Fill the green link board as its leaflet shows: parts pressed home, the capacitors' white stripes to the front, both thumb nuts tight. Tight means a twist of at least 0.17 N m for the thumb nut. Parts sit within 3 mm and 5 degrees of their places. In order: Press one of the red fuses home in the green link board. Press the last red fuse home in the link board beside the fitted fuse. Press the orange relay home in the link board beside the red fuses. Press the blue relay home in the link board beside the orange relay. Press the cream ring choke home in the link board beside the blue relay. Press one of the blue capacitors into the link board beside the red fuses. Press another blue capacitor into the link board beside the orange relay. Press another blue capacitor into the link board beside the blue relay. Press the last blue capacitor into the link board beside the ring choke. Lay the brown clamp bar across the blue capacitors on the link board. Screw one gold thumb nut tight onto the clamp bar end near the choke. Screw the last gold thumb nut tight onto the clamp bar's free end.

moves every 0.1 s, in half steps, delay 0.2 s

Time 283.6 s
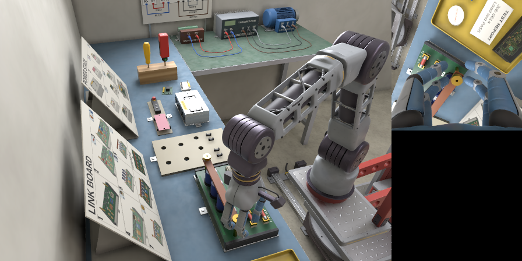C538 R527652357506600496454499411032t518476646i518524647m482524646r482476647e596576418

R498502516500382500500
R496502516500386500500
R494504511500404500500
R493502509500430500500
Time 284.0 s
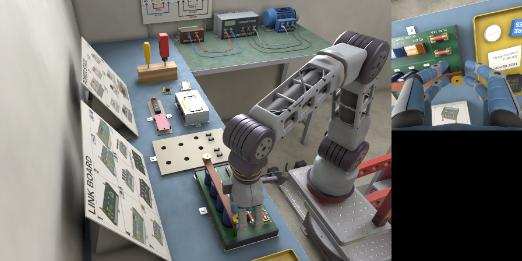C538 R528653360506600502534500406032t518476646i518524647m482524646r482476647e596576418

R496502503500462500500
R500500502500486500500
hold
R500500500
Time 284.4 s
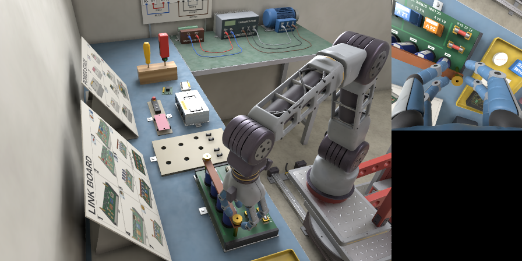C538 R527653362505600504569500428032t518476646i518524647m482524646r482476647e596576418

hold
Rt500503500i500496500m500497500r500504500
R500500500500502500500t500507500i500492500m500493500r500507500
R500500500500504500500t500510500i500495500m500490500r500510500
R500500500500506500500t500505500i500495500m500496500r500505500
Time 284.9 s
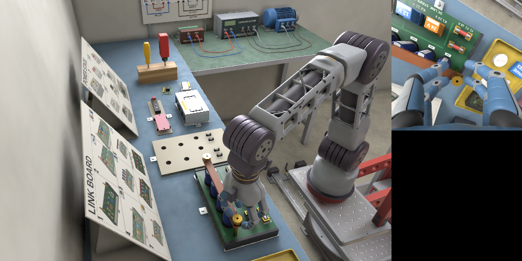C538 R527653362505600504570500428028t518478646i518522647m482522646r482478647e596576418

R502500498502520500500m500499500r500501500
R503500494502540500500t500509496i500483493m500483493r500517493
R505502491500568500500t500524487i500465480m500463479r500536479
R506500489500594500500t501533477i500455463m500449461r500550460
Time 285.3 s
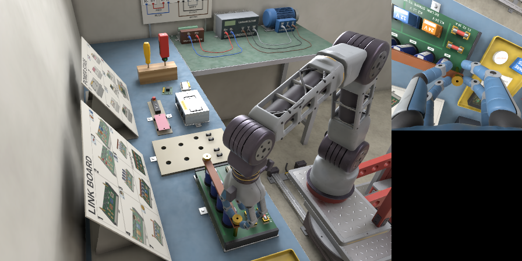C538 R527653362505600505562500422015t518485646i518515647m482519647r482482647e596576418

R504500486500610500500i500464469m500449460r500551459
R502498484500616500500t500521486i500472479m500454469r500545469
R504498484500616500500t500514491i500479487m500462478r500537478
R502498482500616500500t500508494i500487492m500470485r500529485
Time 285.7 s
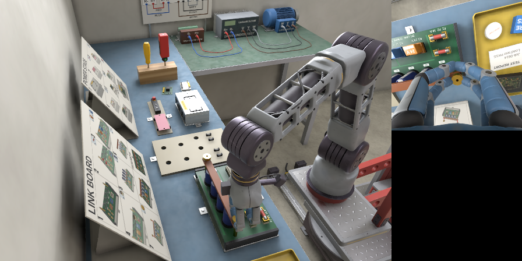C538 R527653359507600499492500400000t519494642i518503640m482516645r482485645e595576417

R498498484498616500500t500502498i500496498m500479491r500521491
R492498485498618500500t500495501i500506502m500488496r500512496
R487498488500618500500t500490503i500514505m500496499r500505499
R487500488500616500500
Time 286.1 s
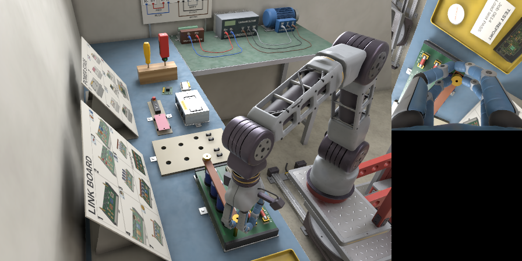C538 R526653356504600494422500437000t519491642i518504641m482517646r482483646e595576418

R485500492500616500500t500512495i500485492m500473487r500529486
R482500500500616500500t500530482i500461472m500455469r500547467
R483500504500616500500t500534477i500457463m500448457r500553456
R484500512500616500500t500524483i500469474m500451462r500549461
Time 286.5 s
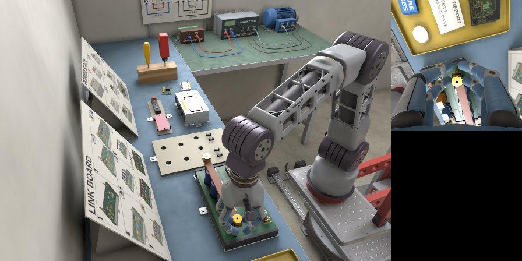C538 R523653354500600492401500512000t519493641i518503639m482517646r482484646e595576417

R490500517500604500500t500518488i500476483m500456471r500542471
R494498517502586500500t500511493i500484490m500463479r500535479
R500500514502556498500t500505496i500492495m500471485r500528486
R499500508502526500500t500499500i500501501m500480492r500520492
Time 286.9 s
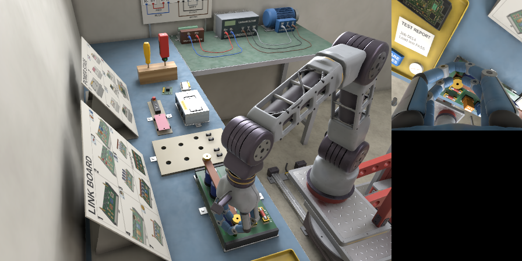C538 R520653355494600493432501574000t519493641i518502639m482517646r482484646e596576418

Rt500493502i500510504m500489496r500511496
Rt500489504i500515507m500496499r500505499
Rt500500501i500501500m500484493r500518493
Rt500520489i500474483m500463478r500539477
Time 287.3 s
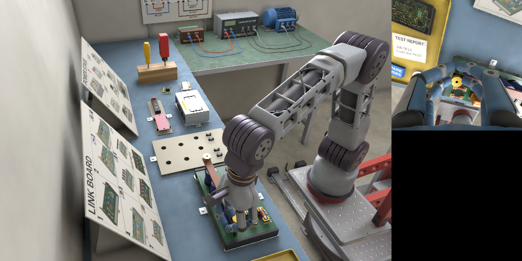C538 R520653356494600494441501581004t519488642i518508641m482517646r482482647e596576418

Rt500535477i500456463m500449459r500553457
R500500502500514500500t500526481i500466471m500449458r500553457
R497500506500540500500t500520487i500474481m500454466r500548465
R497500510500572500500t500514491i500481488m500460475r500542474
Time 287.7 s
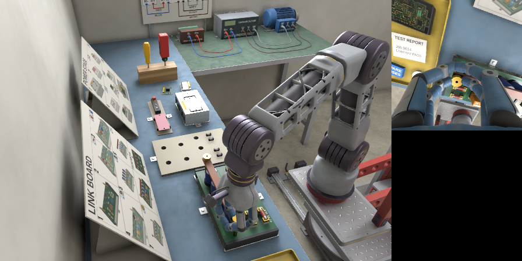C538 R520653356494600495443501582000t519493640i518502637m482516645r482483646e596576418

R498500516500598498500t500508495i500488494m500467482r500535481
R503500521500614498500t500502499i500497499m500475489r500526488
R510500519500622498500t500496502i500505503m500484494r500516494
R508500515502612500500t500489504i500514506m500494498r500507498
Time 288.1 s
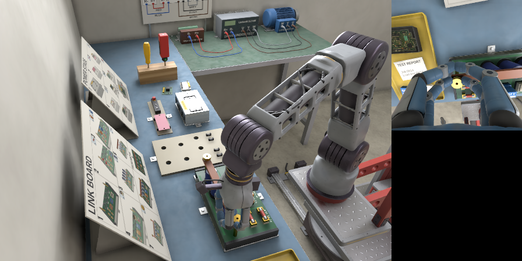C538 R518653359492600498490502599000t519492640i518502638m482516646r482484646e595576418

R507500511502592500500t500489504i500516507m500496499r500505499
R507502505500562500500t500508496i500490495m500474488r500526488
R504500503500530500500t500528484i500464475m500455470r500545470
Rt500535476i500456462m500447456r500552456
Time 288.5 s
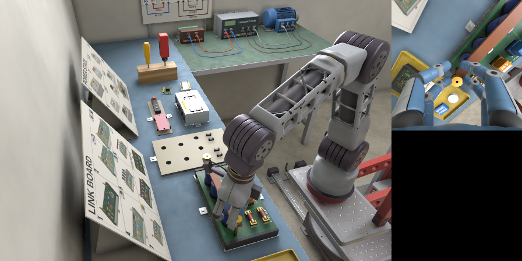C538 R520653362493600503560502580012t519484643i518513644m482518647r482484646e596576418

R500500500t500523484i500470475m500450460r500550460
Rt500516489i500477484m500456469r500544469
Rt500510494i500485491m500462478r500537478
Rt500506497i500490495m500468483r500532483
Rt499501499i500497498m500474487r500526487
Rt499489503i500512505m500489495r500510495
Rt500480505i500525508m500504500r500495500
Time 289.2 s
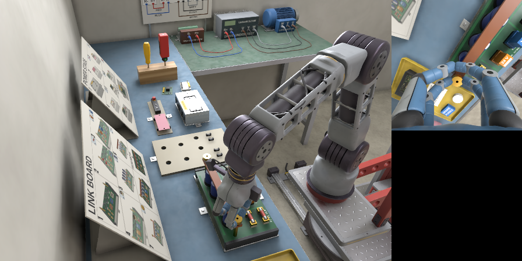C538 R520653362493600504563501578000t519492640i518503638m482517646r482484646e596576418

Rt500481506i500525508m500506501r500492501
Rt500490503i500515504m500507501r500492501
Rt500498501i500504501r500495500
Rt500502500m500502500r500499500
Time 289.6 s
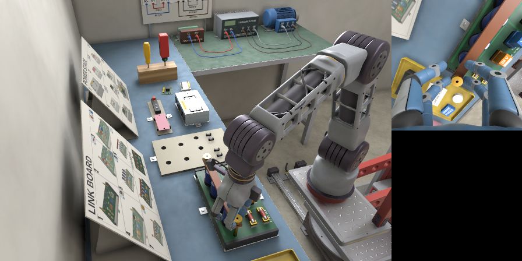C538 R520653362494600504563501578039t518472646i518527647m482522647r482477647e596576418

Ri500498500
Rt500502500m500499500
Rt500502501
Ri500499500
R500492500t500496500i500504500m500505500r500495500
R500474500t500492500i500508500m500509500r500491500
R504454503498492502500t500490500i500510500m500511500r500489500
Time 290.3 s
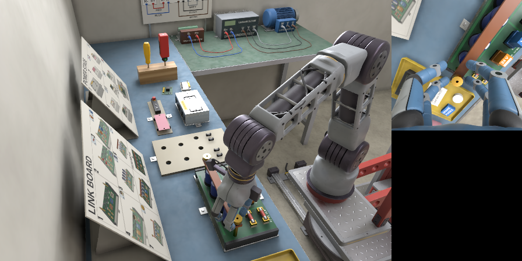C538 R520653362494600504563501578035t518475647i518526647m482524647r482476646e596576418

R509438507493478507500t500491500i500510500m500510500r500490500
R516430514490462513500t500495500i500506500
R522432517489448519500
R526438520489438523500
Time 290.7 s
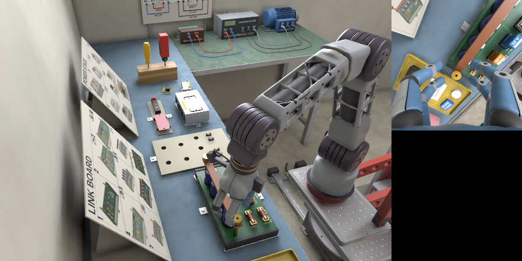C538 R521645362491600501558504581055t518464647i518535647m482534647r482466647e599574420

R527440522489434525500
R527442522492436527500
R526444520494440529500
R522452517496448528500
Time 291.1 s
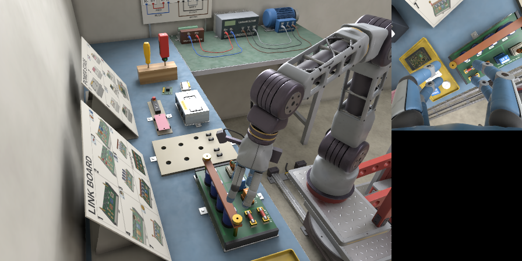C538 R526630366477596486514518597060t518462647i518538647m482537647r482463647e616569434

R516464514497462522500
R511478510500476514500
R505488505499488508500
R500496500500496502500
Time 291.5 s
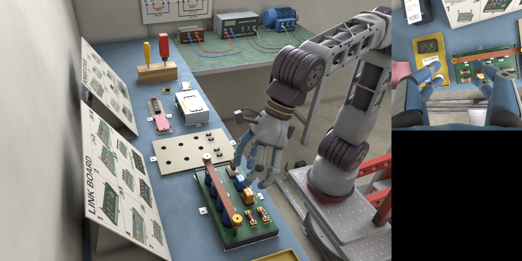C538 R530622369467591475481519596060t518462647i518538647m482537647r482462647e625568441

hold
hold
hold
hold
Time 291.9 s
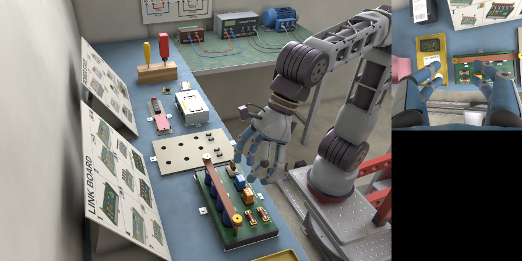C538 R530621369466590473475519595060t518462647i518538647m482537647r482462647e626568442

hold
hold
hold
hold
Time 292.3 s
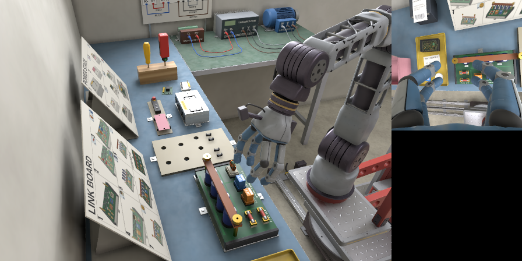C538 R530621369466590473475519595060t518462647i518538647m482537647r482462647e626568442

hold
hold
hold
hold
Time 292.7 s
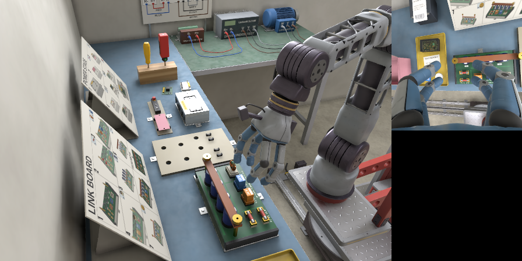C538 R530621369466590473475519595060t518462647i518538647m482537647r482462647e626568442

done
